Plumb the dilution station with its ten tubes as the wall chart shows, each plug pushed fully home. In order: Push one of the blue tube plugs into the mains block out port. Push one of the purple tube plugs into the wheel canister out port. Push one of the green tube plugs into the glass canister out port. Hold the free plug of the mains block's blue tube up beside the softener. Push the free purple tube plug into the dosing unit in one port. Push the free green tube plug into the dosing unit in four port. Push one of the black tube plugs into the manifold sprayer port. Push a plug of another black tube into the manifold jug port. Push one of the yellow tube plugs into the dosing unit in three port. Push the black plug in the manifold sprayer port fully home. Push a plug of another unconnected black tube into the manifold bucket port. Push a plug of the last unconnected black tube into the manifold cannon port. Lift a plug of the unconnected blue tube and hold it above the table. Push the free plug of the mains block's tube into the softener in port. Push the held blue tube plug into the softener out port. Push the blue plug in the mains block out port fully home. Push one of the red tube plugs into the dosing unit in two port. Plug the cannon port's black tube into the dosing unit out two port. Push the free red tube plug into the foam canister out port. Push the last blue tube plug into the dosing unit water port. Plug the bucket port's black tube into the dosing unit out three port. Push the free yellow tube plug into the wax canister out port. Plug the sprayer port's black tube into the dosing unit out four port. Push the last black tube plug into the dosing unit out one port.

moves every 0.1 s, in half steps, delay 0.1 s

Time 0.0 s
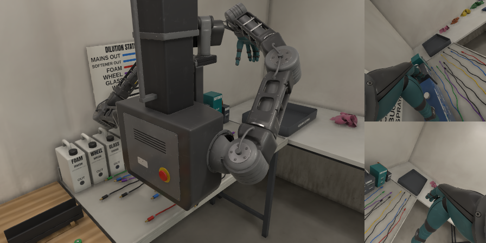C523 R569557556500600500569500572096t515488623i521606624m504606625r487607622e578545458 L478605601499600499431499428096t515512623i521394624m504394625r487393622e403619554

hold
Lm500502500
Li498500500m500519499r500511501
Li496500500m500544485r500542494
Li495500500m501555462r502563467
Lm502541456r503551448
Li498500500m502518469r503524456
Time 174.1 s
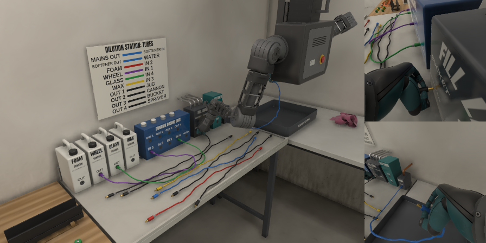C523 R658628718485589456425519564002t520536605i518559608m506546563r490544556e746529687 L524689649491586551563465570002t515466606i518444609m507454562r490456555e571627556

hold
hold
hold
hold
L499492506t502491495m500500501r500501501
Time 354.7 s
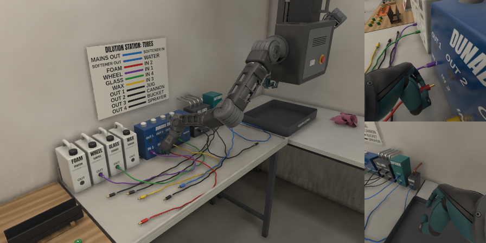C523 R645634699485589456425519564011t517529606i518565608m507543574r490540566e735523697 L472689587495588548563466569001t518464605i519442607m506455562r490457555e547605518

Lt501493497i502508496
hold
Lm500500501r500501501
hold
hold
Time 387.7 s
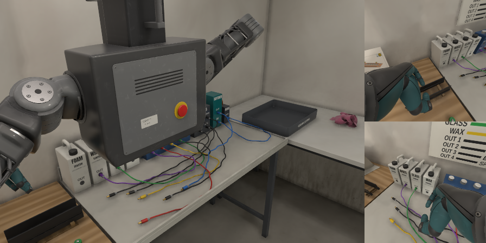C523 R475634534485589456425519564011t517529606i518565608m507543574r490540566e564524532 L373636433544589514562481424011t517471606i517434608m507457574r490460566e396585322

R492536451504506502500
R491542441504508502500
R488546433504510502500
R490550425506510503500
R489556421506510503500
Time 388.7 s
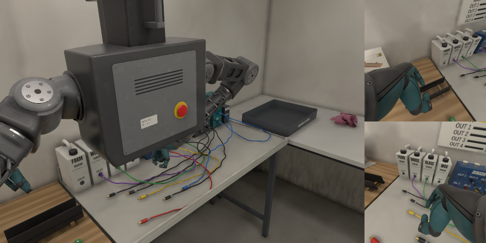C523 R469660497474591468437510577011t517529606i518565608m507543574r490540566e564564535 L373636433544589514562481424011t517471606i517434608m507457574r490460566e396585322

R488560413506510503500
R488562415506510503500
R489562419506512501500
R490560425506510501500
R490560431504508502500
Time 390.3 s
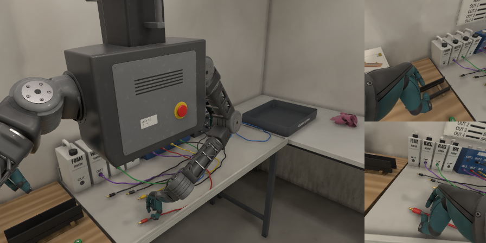C523 R463691461466592481451500587011t517529606i518565608m507543574r490540566e545612513 L373636433544589514562481424011t517471606i517434608m507457574r490460566e396585322

R468532500
R474536501500498502500
R486536502
R496532500
R500518500
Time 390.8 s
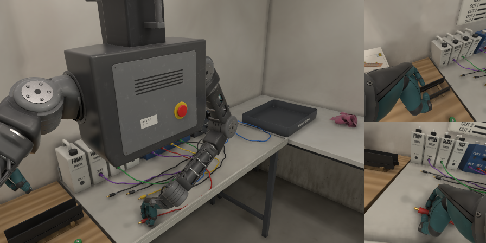C523 R457699461465592480450500586010t517529606i518565607m507543574r490540566e540616511 L373636433544589514562481424011t517471606i517434608m507457574r490460566e396585322

Rt500504501i500496501
hold
hold
Ri500496501
Rt499502501i500496501
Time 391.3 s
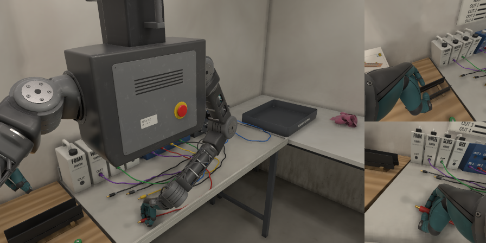C523 R457699461465592480450499586005t518532605i518562607m507543574r490540566e540616510 L373636433544589514562481424011t517471606i517434608m507457574r490460566e396585322

hold
Rt499501500i500499500
Rt500509496i501492496m500500498r500500498
Rt501517491i503485491m500500497r500500497
Rt502518491i504484491m500500497
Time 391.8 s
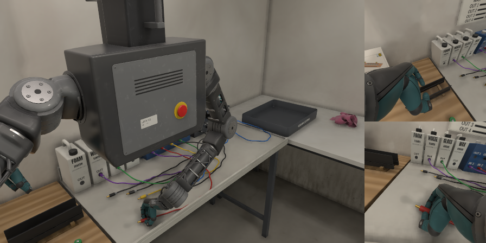C523 R457699461465592480450500586002t519534604i519558605m507543573r490540565e540616510 L372636433544589514562481424011t517471606i517434608m507457574r490460566e396585322

R504506500t501518491i503483491m500500497r500500497
R504488500t502518492m500500497r500500497e499496510
R502466500498500500500m500500497e504490514
R496442498496504504500t502516492i503484491m500500497r500500497e512486515
R494426497495508511500t502512494i502488493m500500497e519484510
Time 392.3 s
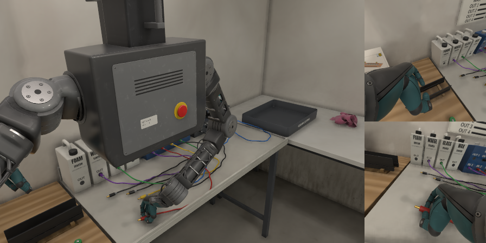C523 R457695461465591480450500587000t518536605i519558607m507543568r490540560e540615512 L373636433544589514562481424011t517471606i517434608m507457574r490460566e396585322

R489414493492514519500t501507497i501492496m500500497r500501497e523486505
R485404492489518527500i502491495m500500497r500501497e522488500
R481402492487520530500t501510495i502489494m500501498e520492496
R479404492489522531500t502513493i503488493m500501498r500501499e515498490
R471408495491524529500t502515491i503486491m500501499r500502499e504506483
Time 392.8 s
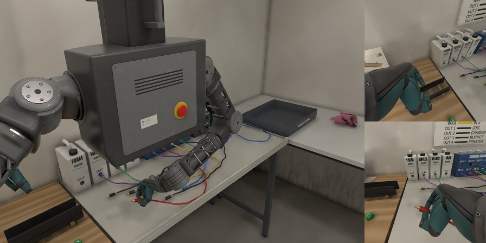C523 R452670459444580479463499593001t518535605i519558607m507544563r490541556e546612513 L373636433544589514562481424011t517471606i517434608m507457574r490460566e396585322

R464416498491528525500t503517490i501484489e493516475
R454428505492530521500t504516491i496486491e482526466
R445438512496532519500t504513493i500488493e471536457
R436448519500536514500t503509496i500492496m500501499e456544449
R428456522499538510500t503507496i500493496e441546440
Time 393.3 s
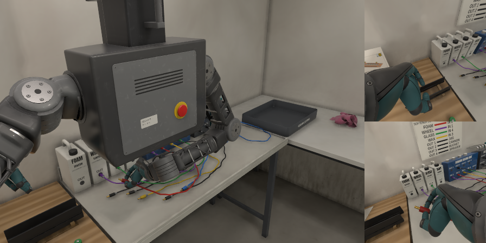C523 R440650461425566492489499599001t517535605i520557607m507545563r490543555e543617505 L373636433544589514562481424011t517471606i517434608m507457574r490460566e396585322

R424462525501538506500e438542430
R424470527500538504500t502508496e435538423
R429482530498538500500e430530429
R433496534498538496500e425524438
R438510537495536492500t501509496i501491496m500499501e426516446
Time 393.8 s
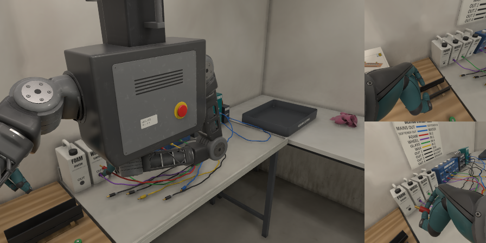C523 R421642470425563518524501597002t519535605i518558607m507546562r490543555e526627488 L373636433544589514562481424011t517471606i517434608m507457574r490460566e396585322

R442524539492534487500e426510452
R446536542490534483500t502512495i502489495e427504456
R449544544490534481500t502514493i502487493e427500460
R449548546490532481500t503516492i503486492e421496475
R451550546488530481500t503518490i502483489e413490498
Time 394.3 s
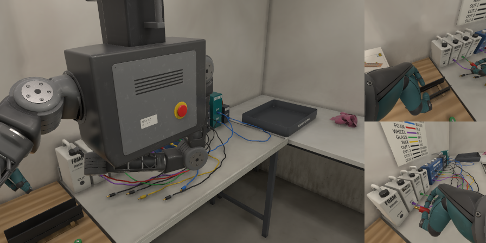C523 R407651482443574535553502584001t518535606i523557608m507545563r490543555e506630475 L373636433544589514562481424011t517471606i517434608m507457574r490460566e396585322

R453554546484528486500t505520487i499482487e416486520
R455560543481524490500t505520487e425482531
R458566539475516493500e440482541
R462572538470512499500e455482549
R466578536466508504500e470484558
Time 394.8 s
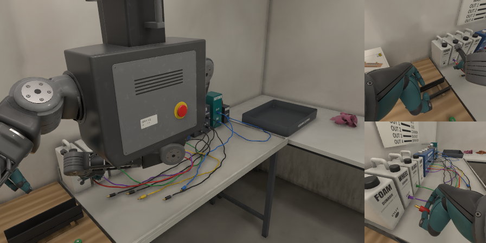C523 R396668493458585531570509571000t519536606i518557607m507545563r490543555e486626480 L373636433544589514562481424011t517471606i517434608m507457574r490460566e396585322

R470582536465504508500e481484561
R470578534467500510500e484484556
R472566533471500507500e481480548
R471546529480500504500e474478539
R475526527e473480529
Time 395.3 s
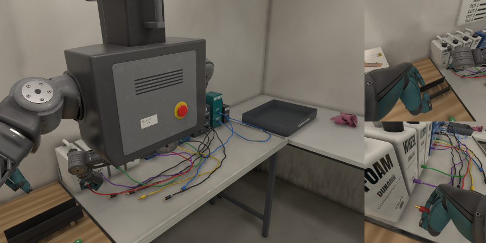C523 R387687501453588508571532562000t519536606i518557607m507545563r490543555e479621494 L373636433544589514562481424011t517471606i517434608m507457574r490460566e396585322

R484510516e482488516
Rt503518489i504483489
Rt502516491i503485490
Rt502517490i503484489
Rt503519489i504482488
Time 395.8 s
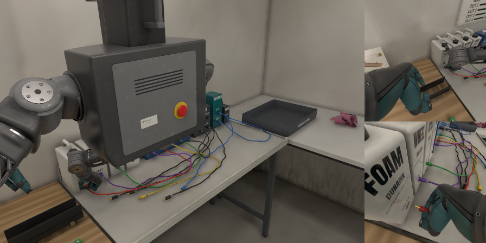C523 R384689504453588506571534562001t519535606i519557608m507545563r490543555e475618498 L373636433544589514562481424011t517471606i517434608m507457574r490460566e396585322

Rt503520488i503481487
Rt502516491i502484490m500501499
Rt502512494i502488493
Rt502514492i502486491
Ri502487492
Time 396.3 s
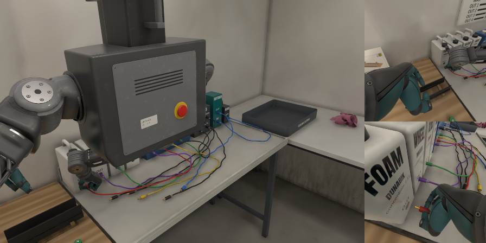C523 R385689504453588506571534562002t518535606i520557608m507546562r490543555e475618498 L373636433544589514562481424011t517471606i517434608m507457574r490460566e396585322

Rt502509496i500491495
hold
R498500498
Rt502511494i502490494m500500501
hold
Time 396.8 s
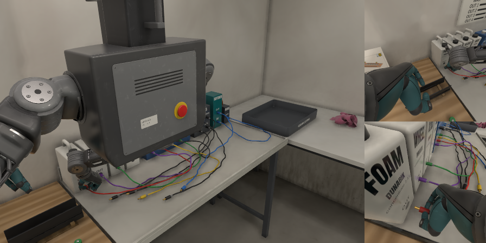C523 R384689504453588506571534562002t518535606i518557608m507546562r490543555e475618498 L373636433544589514562481424011t517471606i517434608m507457574r490460566e396585322

Rt503510495i502491495
Rt502512494i502489494
Rt503514492i503488492
Rt502512494i502489494
R496500502500500502500t503515492i503487492
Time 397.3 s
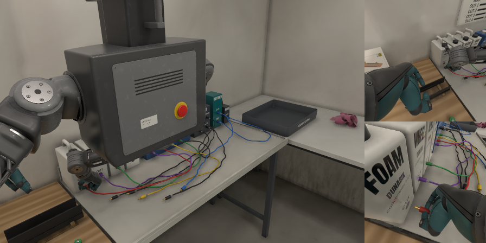C523 R384689504453588506571534562002t518535606i518557608m507546563r490543555e475618498 L373636433544589514562481424011t517471606i517434608m507457574r490460566e396585322

R489500511500500504500t503517490i503485490e493494509
R486498516t503519489i504483489e487488513
R484498516500502502500t503520487i504482487e485486514
R487498511500502502500i504481487e487488511
R489500509e487488511
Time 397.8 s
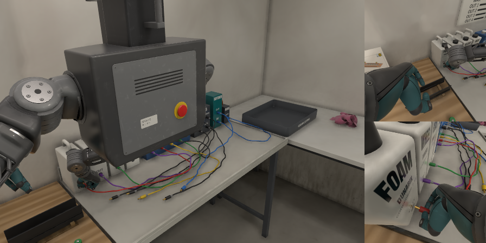C523 R381689507451587507570535562001t519535606i519557608m507546563r490543555e473616500 L373636433544589514562481424011t517471606i517434608m507457574r490460566e396585322

R491500509e489490509
hold
hold
hold
hold
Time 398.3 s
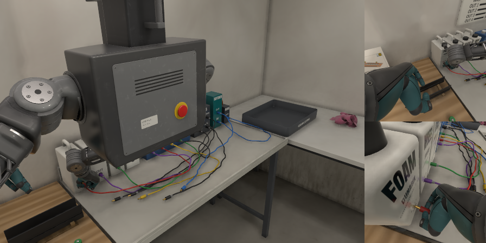C523 R381689507451587507570535562001t518536606i518557608m507546563r490543555e471615502 L373636433544589514562481424011t517471606i517434608m507457574r490460566e396585322

hold
R500498502
R506498495
hold
R500502498e497494506
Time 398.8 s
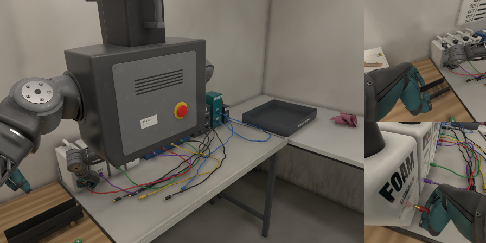C523 R381689507450586507570535562001t519536606i518557608m507546563r490543555e472615502 L372636433544589514562481424011t517471606i517434608m507457574r490460566e396585322

R494500505t503518490i504483489e489488511
R491500509t503516491i504485490e487488511
R493500507500500500500t503518489i504483488e492492505
Rt504520488i505481487
hold
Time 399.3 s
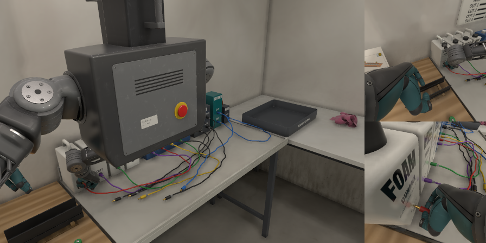C523 R381689507451587507570535562001t518536606i518558608m507546563r490543555e470613504 L373636433544589514562481424011t517471606i517434608m507457574r490460566e396585322

hold
hold
hold
R497500506
R495498509e493492509
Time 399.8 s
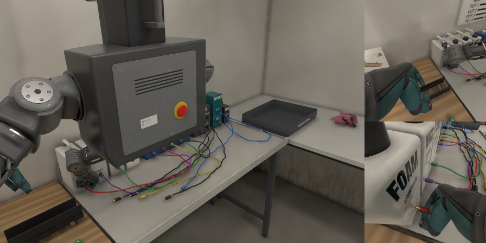C523 R380689507450587507570535562001t518535606i518557608m507546563r490543555e470613503 L373636433544589514562481424011t517471606i517434608m507457574r490460566e396585322

R495498509
hold
hold
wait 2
R495494513
R494490517
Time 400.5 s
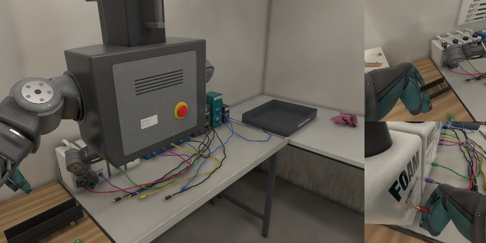C523 R380689508450587507570535562001t518536606i518557608m507546563r490543555e469612504 L373636433544589514562481424011t517471606i517434608m507457574r490460566e396585322

R488490521
R484492520e487486510
R484492520e483482512
R483494524e485482510
R482494522e485484508
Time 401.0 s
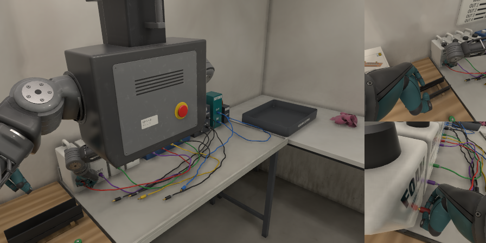C523 R379688509451587507570535562001t517536606i518558608m507546563r490543555e468610506 L373636433544589514562481424011t517471606i517434608m507457574r490460566e396585322

R482492522e485486508
R482492522e485486508
R479490525t504520488e485484508
hold
hold
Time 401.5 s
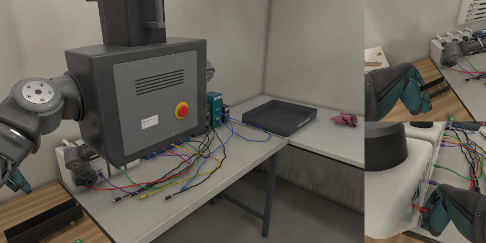C523 R378688510451587507571535562001t515536606i518558608m507546563r490543555e465608508 L373636432544589514562481424011t517471606i517434608m507457574r490460566e396585322

hold
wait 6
R495492513t503510495i502489494e510506499
R508490503t501500500i500499500e526520499
R526474495502498500500t500498500i500502500e543528503
R539458488504496498500t500496500i500504499e550524515
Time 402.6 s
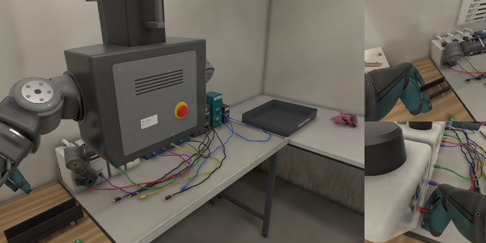C523 R378688510450586507570535562002t514535606i518558609m507546563r490543555e467609508 L372636433544589514562481424011t517471606i517434608m507457574r490460566e396585322

R550456480509488493500t500495500i499507499m500499503r500499502
R552460478515480490500t501496501m500498507r500499505
R558464475519474486500t502497500m500498507r500499505
R561466473520472484500t502499500m500499507r500499505
R559466473521472486500t502499500m500500505r500499505
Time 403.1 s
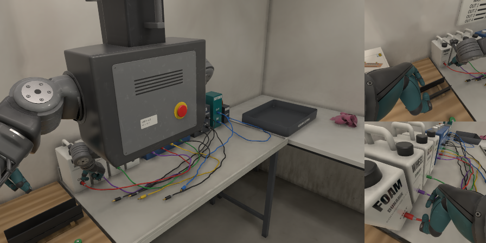C523 R391677506455589510563524574010t515530606i517565608m507544569r490542560e479613513 L372636433544589514562481424011t517471606i517434608m507457574r490460566e396585322

R560468475521472486500r500499504
R562474481517470488500i500499500r500499503e548510513
R564480483513468490500r500499502e563516509
R569490486509466493500e567506521
R567496490508466495500
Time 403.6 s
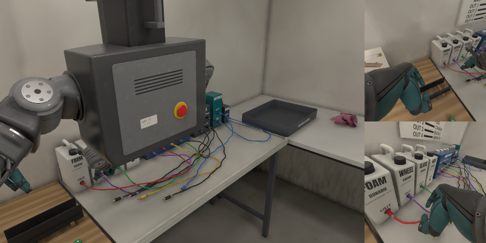C523 R408669500462592513542504591010t517529606i517565608m507543574r490540565e490615518 L373636433544589514562481424011t517471606i517434608m507457574r490460566e396585322

R570502496504464498500
R572506498502462500500
R572508500500462500500
R570508498500462500500e570460547
R572510498500462500500e569456545
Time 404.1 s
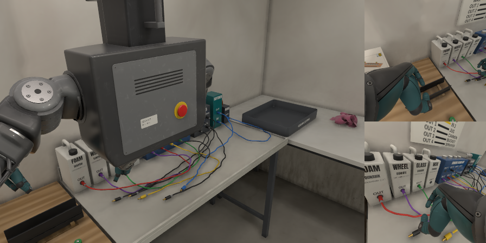C523 R426670498461592504509500600010t517529606i517565608m507543574r490540566e509610529 L373636433544589514562481424011t517471606i517434608m507457574r490460566e396585322

R572510500500462500500e573452540
R572510500498462500500e574448534
R570508498498462500500
R570508498500462500500
R572508498500462500500
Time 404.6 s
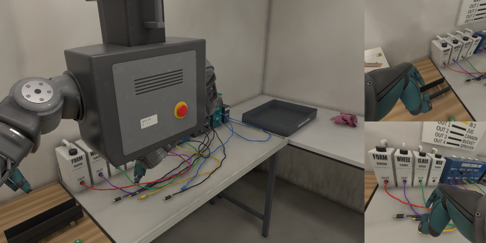C523 R445672497462592490474500597010t517529606i517565608m507544574r490540566e528597539 L373636433544589514562481424011t517471606i517434608m507457574r490460566e396585322

R570510500500462500500
R570510500500462500500
R570508498498462500500
R570508498498462500500
R568508498498462500500
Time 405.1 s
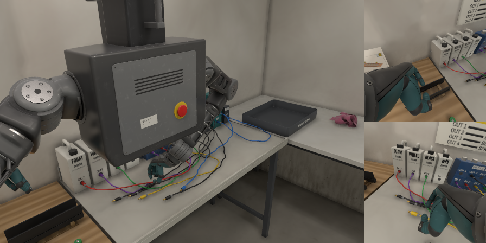C523 R464675496468592478443499582010t517529606i517565608m507544574r490540566e547582541 L373636433544589514562481424011t517471606i517434608m507457574r490460566e396585322

R562508497500466500500
R548506499500474500500
R532506498500482500500
R516502500
hold
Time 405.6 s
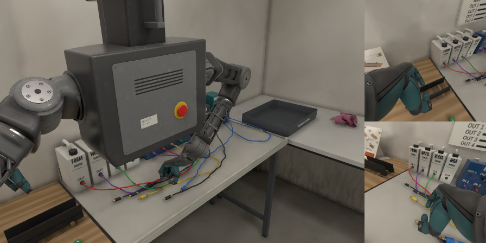C523 R479676495475592470423499564010t517529606i517565608m507544574r490540566e558570539 L373636433544589514562481424011t517471606i517434608m507457574r490460566e396585322

R500500500498500500500
hold
hold
hold
B500491500
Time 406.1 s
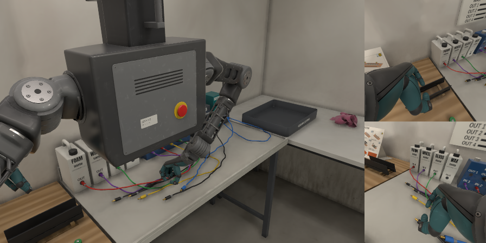C523 R480677495475592470422500563010t517529606i517565608m507544574r490540566e558570538 L373636433544589514562481424011t517471606i517434608m507457574r490460566e396585322

B500476501
B500461501
B501450502
B501447502
B500451502
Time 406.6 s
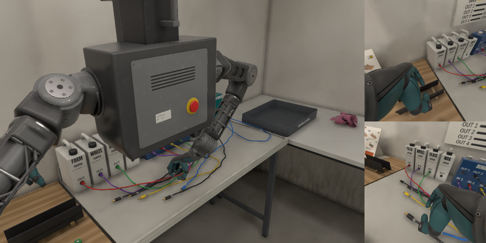C523 R490677505475592469422500563010t517529606i517565608m507544574r490540566e568570549 L383636443544589514562481424011t517471606i517434608m507457574r490460566e407585331

B500462501
B500478500
hold
hold
hold
